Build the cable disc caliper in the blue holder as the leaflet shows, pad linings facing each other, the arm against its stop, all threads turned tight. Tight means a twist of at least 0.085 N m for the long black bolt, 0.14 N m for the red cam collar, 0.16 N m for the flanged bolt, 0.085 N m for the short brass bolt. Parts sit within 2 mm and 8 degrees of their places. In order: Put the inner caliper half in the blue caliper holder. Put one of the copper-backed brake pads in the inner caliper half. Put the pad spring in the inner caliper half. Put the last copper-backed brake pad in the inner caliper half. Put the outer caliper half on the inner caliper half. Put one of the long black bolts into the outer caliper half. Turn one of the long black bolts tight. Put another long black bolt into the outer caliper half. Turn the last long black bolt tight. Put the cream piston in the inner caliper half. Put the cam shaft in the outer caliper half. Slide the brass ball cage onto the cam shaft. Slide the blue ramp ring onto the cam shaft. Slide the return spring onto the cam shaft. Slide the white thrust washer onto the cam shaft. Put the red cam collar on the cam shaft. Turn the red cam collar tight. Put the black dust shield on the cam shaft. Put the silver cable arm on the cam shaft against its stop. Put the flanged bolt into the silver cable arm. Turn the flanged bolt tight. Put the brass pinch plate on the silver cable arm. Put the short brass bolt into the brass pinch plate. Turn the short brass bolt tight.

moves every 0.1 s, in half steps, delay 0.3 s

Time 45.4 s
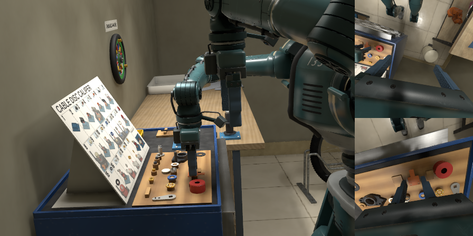C516 R501613511500600500495500400036e520554584 L520558442500600500501500400110e550516375

hold
R500500500500500500464
hold
hold
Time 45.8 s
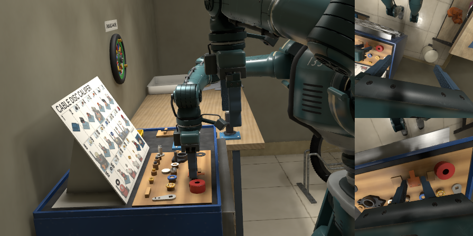C516 R501614510500600500495500400036e520555584 L520558442500600500501500400110e550516375

hold
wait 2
R500478500
R500454503
R498444520
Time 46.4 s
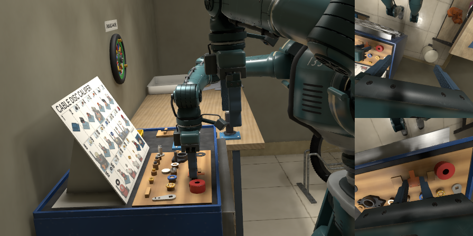C516 R501614510500600500495500400029e520555584 L520558442500600500501500400110e550516375

R499450545
R495470582
R494490612e565492584
R494500627e577494587
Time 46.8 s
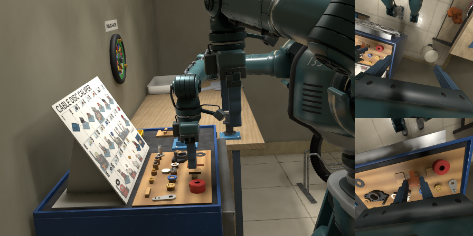C516 R501607512499600500495500400029e521552586 L520558442500600500501500400110e550516375

R494502627
R494502627
R494502627
R494502630
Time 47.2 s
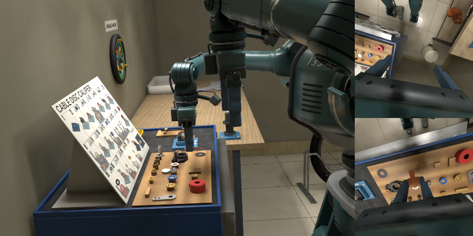C516 R500603534500600499495499400029e534549602 L520558442500600500501500400110e550516375

R494502627
R495502622
R494502612
R496506592
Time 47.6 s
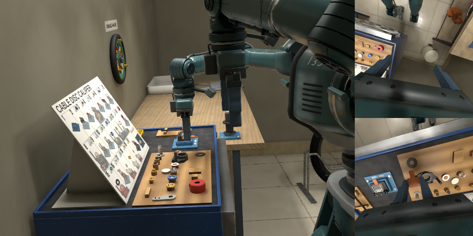C516 R498603561500600499495499400029e552550615 L520558442500600500501500400110e550516375

R498512564
R498522533
R499528511
R500520503
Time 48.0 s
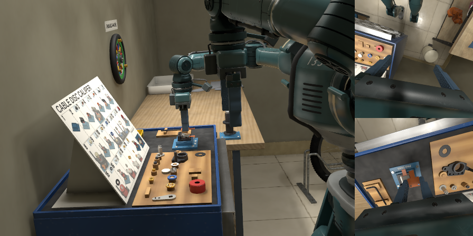C516 R497604584500600499495499400029e564551620 L520558442500600500501500400110e550516375

R500508500
hold
hold
hold
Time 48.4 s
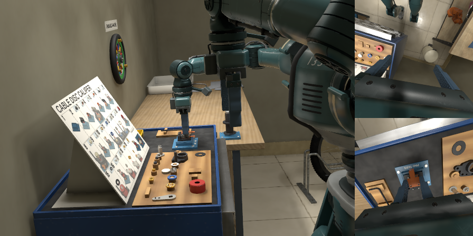C516 R496609589500600499495499400029e566552621 L520558442500600500501500400110e550516375

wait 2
R499504498
R499506498
R500506500
R500506500
hold
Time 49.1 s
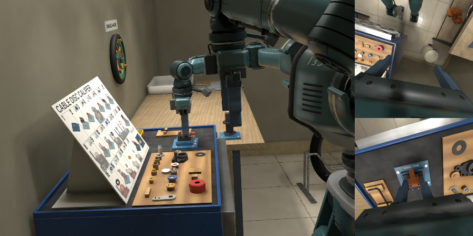C516 R496609589499600499495499400029e566552621 L520558442500600500501500400110e550516375

R500504500
hold
hold
hold
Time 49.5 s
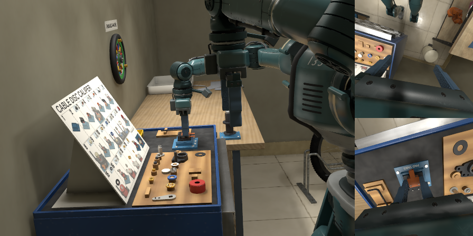C516 R496610589499600499495499400029e566552621 L521558442500600500501500400110e550516375

R500500500500500500510
R500500500500500500507
hold
hold
hold
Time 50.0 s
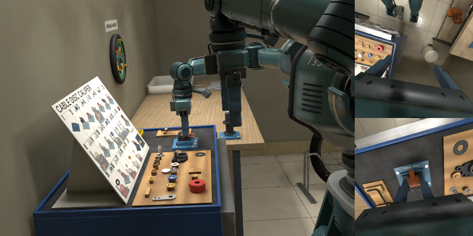C516 R496610589499600499495499400035e566552621 L520558442500600500501500400110e550516375

hold
R500480497
R498462488e494488499
R495466457500504500500e476488494
R492482421500508500500e454494486
R490494397500510500500e440498477
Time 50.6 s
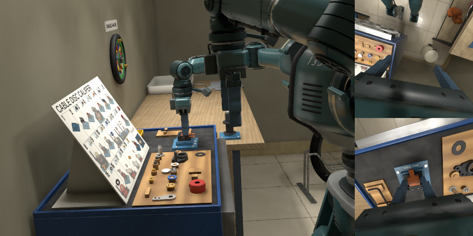C516 R496607588499600499495499400036e566552621 L520558442500600500501500400110e550516375

R488496385500510500503e429498471
R489496390500510500500e428498464
R490498397500508500500e433500460
R492504415500506500500e445502465
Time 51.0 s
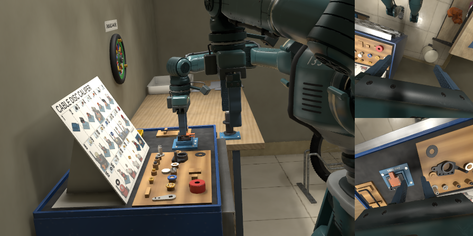C516 R495604571499600500490500401037e557550618 L520558442501600500501500400110e550516375

R494510440500506500500e460504474
R497520469e480504485
R500530487
R500534497
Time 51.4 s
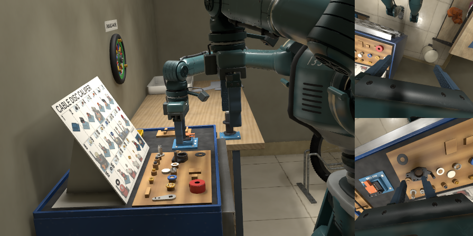C516 R493604551500600500484500401039e543550610 L520558442500600500501500400110e550516375

R500532500
R501520502
hold
R500500500
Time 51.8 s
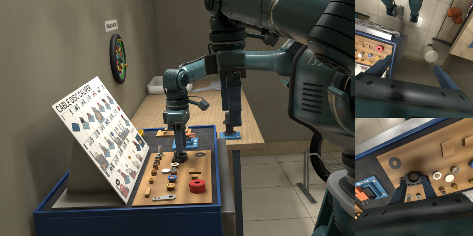C516 R493610548500600500483500402039e540552607 L520558442500600500501500400110e550516375

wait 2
R500504500
R501510502
R501516502
R501516502
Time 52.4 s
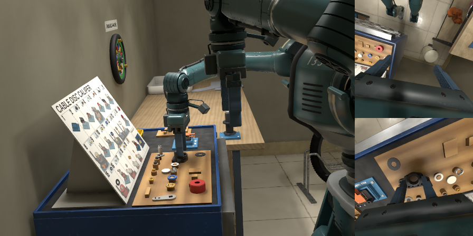C516 R493612548500600500483500401039e540553607 L520558442500600500501500400110e550516375

R500510500
hold
hold
R500500500500500500461
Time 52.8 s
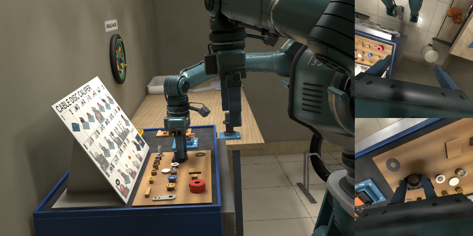C516 R493614548500600500483500401039e540554608 L520558442500600500501500400110e550516375

hold
hold
hold
hold
hold
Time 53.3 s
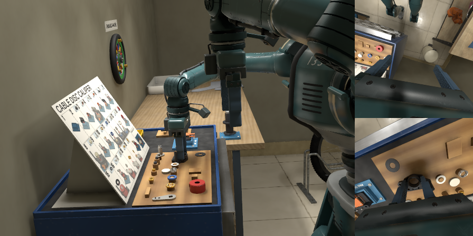C516 R493615548500600500483500401034e540554607 L520558442500600500501500400110e550516375

R500476500
R500452503
R500438518500498500500
R503442541500496500500
R507462580500494500500
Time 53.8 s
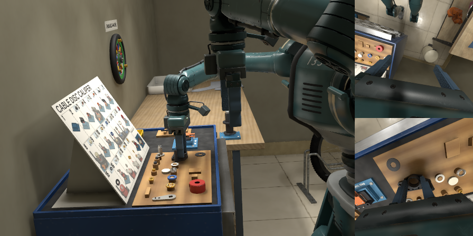C516 R493612548500600500483500401033e540554608 L520558442500600500501500400110e550516375

R511482613500492500500
R514492629500490500500
R514494623502490499500
R511498600502490499500
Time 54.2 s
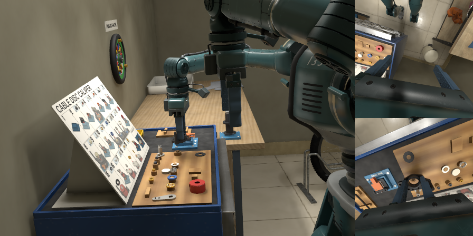C516 R494602561499600500486500401033e547550612 L520558442500600500501500400110e550516375

R507504577
R503516547501496502500
R501526520
R501520504
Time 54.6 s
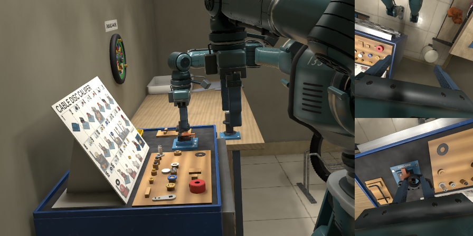C516 R496601584500600500494500400033e562550620 L520558442500600500501500400110e550516375

hold
hold
hold
hold
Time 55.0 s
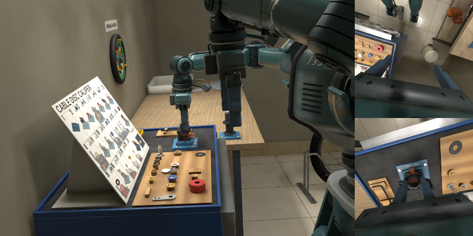C516 R496605589499600500495500400033e566551621 L520558442500600500501500400110e550516375

R500502500
hold
R500506500
R500510500
R502510499
R502506499
R500502500
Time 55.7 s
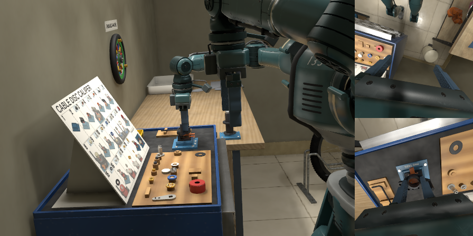C516 R496605589499600500495500400033e566551621 L520558442500600500501500400110e550516375

hold
hold
hold
hold
R500500500500500500510
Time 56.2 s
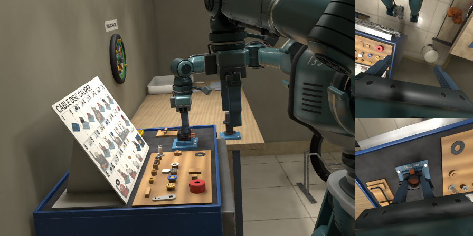C516 R496607589499600500495500400033e566552621 L520558442500600500501500400110e550516375

R500500500500500500507
hold
hold
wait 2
R500478500
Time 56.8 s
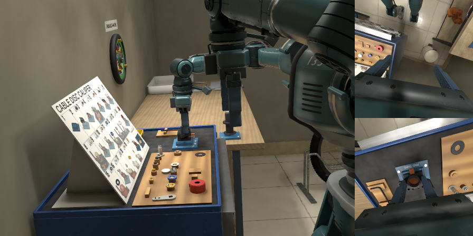C516 R496607589499600500495500400040e566552621 L520558442500600500501500400110e550516375

R497456497e496486498 Le502500499
R492446481e485482494
R484452462
R468474430
R456498404499500498477
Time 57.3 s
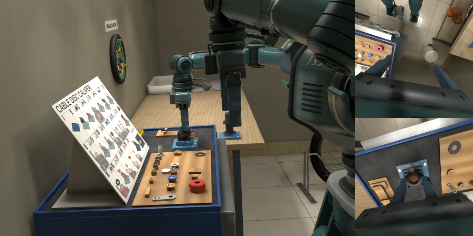C516 R496603589499600500495500400040e566550621 L520558442500600500501500400110e550516375

R452512389
R451514388
R449512386500498500500e411496436
R451512388e417492431
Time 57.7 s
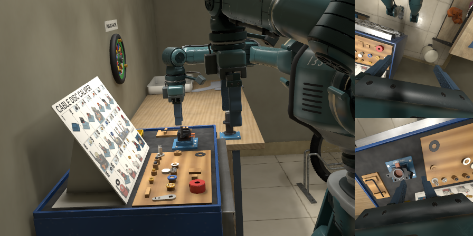C516 R490596575500600500495500400038e554549616 L520558442500600500501500400110e550516375

R452510392 L500500500
R457510401498500501500
R466514422
R477518444
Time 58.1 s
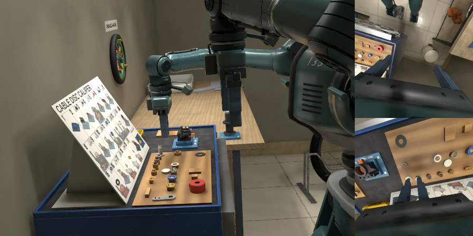C516 R480599550500600500496500400017e535548603 L520558442500600500501500400110e550516375

R486524470
R494532489
R499536498
R500534500
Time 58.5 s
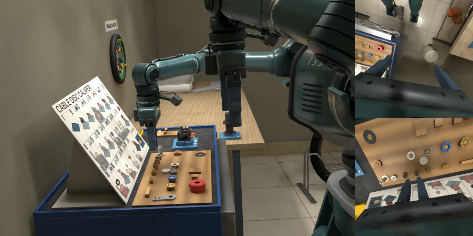C516 R473602533500600500495500400017e523550590 L520558442500600500501500400110e550516375

R501520502
hold
hold
hold
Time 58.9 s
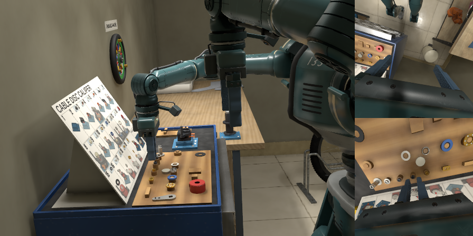C516 R472609531500600499495499400017e523553588 L520558442500600500501500400110e550516375

hold
R500504500
R498508501
R500512503
R501510502
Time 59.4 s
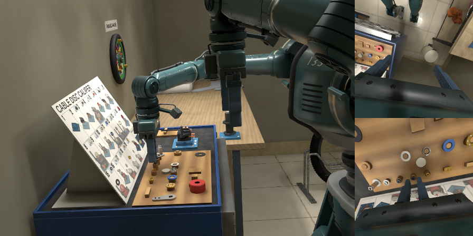C516 R472610531500600499495499400017e523553588 L520558442500600500501500400110e550516375

R500506500
hold
hold
R500500500500500500483
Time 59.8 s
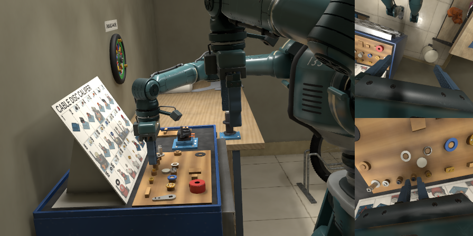C516 R472612532500600499495499400017e523554589 L520558442500600500501500400110e550516375

hold
hold
hold
hold
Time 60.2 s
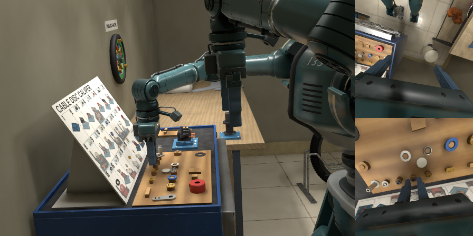C516 R472612532500600499495499400015e523554588 L520558442500600500501500400110e550516375

hold
R500478500
R500452500
R500428500e500462500 Le498500501
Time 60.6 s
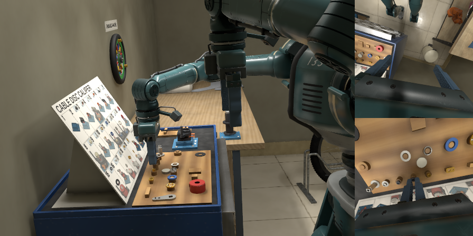C516 R472612532500600499495499400008e523554588 L520558442500600500501500400110e550516375

R504420507500496500500
R516438544500484500500
R529466585500472500500
R538484611499464498500
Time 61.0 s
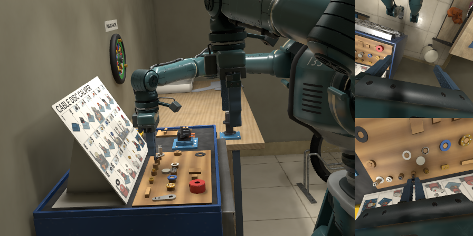C516 R472603532500600500495500400008e523550589 L520558442500600500501500400110e550516375

R542488619500460500500
R543490623502458499500e584496573
R542490619502458499500
R540490610500462500500
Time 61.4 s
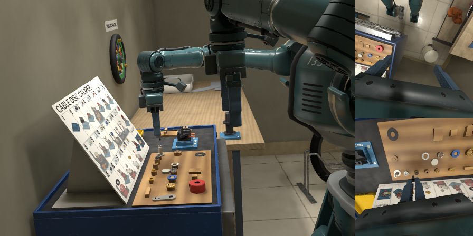C516 R477594547500600499514499401008e532547600 L520558442500600500501500400110e550516375

R534492597500466500500
R525504570502476499500
R513518541502486499500
R507532518
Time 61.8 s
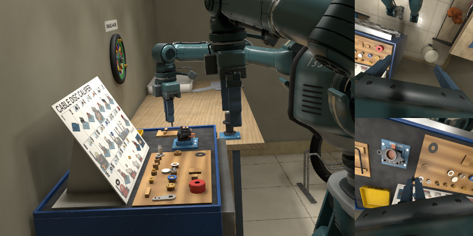C516 R486592572499600499542499409008e550547614 L520558442500600500501500400110e550516375

R502538506501498502500
R500538500
R500534500
R500520500
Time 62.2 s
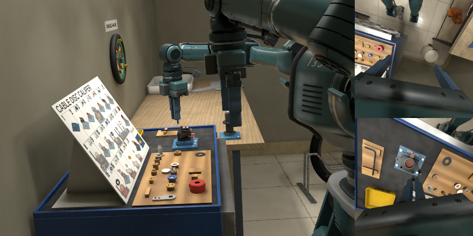C516 R489595583500600499553500415008e557549617 L520558442500600500501500400110e550516375

R500508500
hold
hold
hold
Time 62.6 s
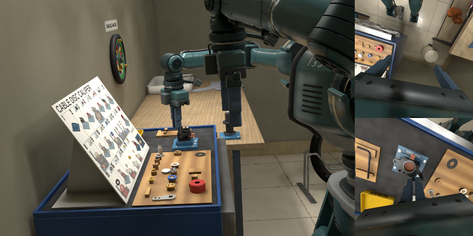C516 R489602583499600500554500416008e558551618 L520558442500600500501500400110e550516375

hold
R498500501
R497504503
R498508501
R500510500
R500510500
R501510502
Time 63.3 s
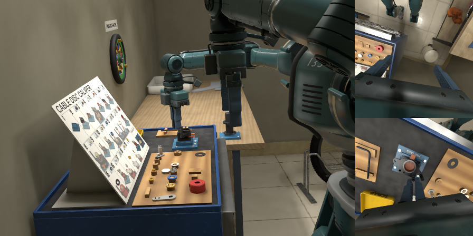C516 R489602583499600500553500416008e557551618 L520558442500600500501500400110e550516375

R501510502
R500510500
R500508500
R500500500
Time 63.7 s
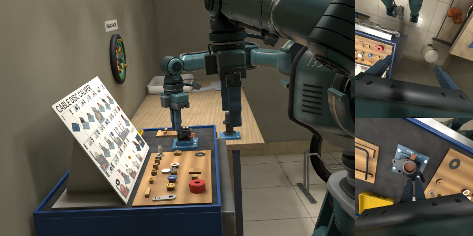C516 R489604583499600500553500416008e557551618 L520558442500600500501500400110e550516375

hold
hold
hold
hold
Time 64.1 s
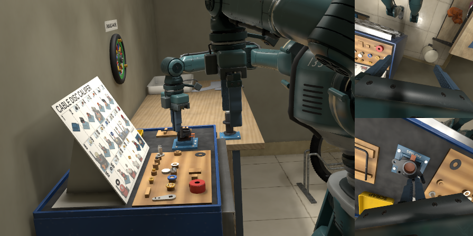C516 R489605583499600500553500416008e558551618 L521558442500600500501500400110e550516375

hold
R500498500
R500496500
R497496500
hold
R499504498
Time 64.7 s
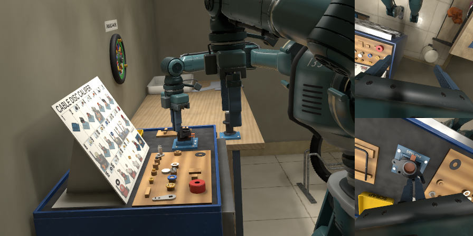C516 R489605584499600500553500415008e558551618 L520558442500600500501500400110e550516375

R500510500
R500510500
R500510500
hold
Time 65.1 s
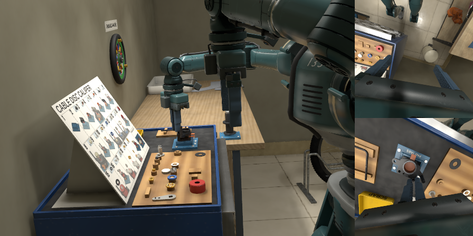C516 R489605583499600500553500415008e557551618 L520558442500600500501500400110e550516375

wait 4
R501504502
R501498502
R501496502
hold
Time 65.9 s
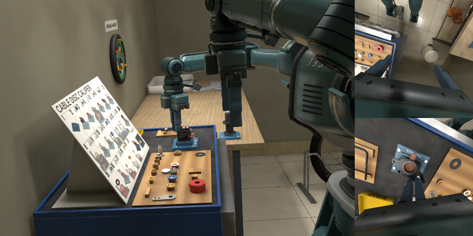C516 R489605583499600500553501415008e557552618 L521558442500600500501500400110e550516375

R500502500
R498508501
R498510501
R500510500
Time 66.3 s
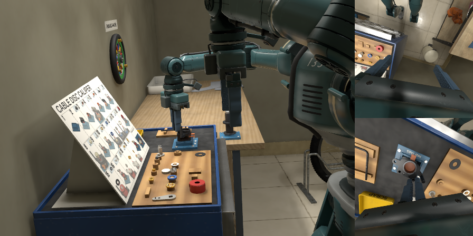C516 R489604584499600500554500416008e557551618 L520558442500600500501500400110e550516375

hold
hold
hold
hold
hold
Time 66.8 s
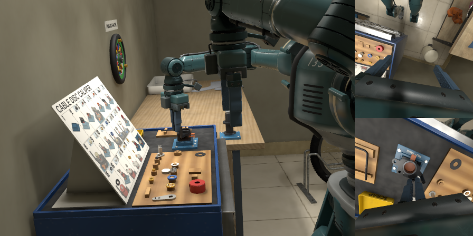C516 R489605584499600500553500415008e557552618 L521558442500600500501500400110e550516375

R500504500
R500498500
R500496500
hold
R499502498
R499508498
R500510500
